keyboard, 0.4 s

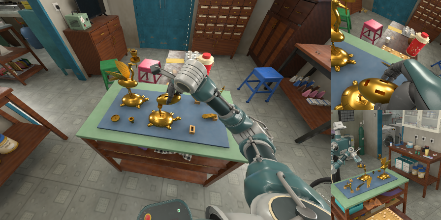R 16 376 403, -29 96 4, 16 0 99, 48, tips 15 14 124, 24 76 125, 6 77 126, -10 43 56, -22 41 51. Base. Camera 585, 0 76 65, 100 0 0

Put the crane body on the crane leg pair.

> a30 f12 w10 x15
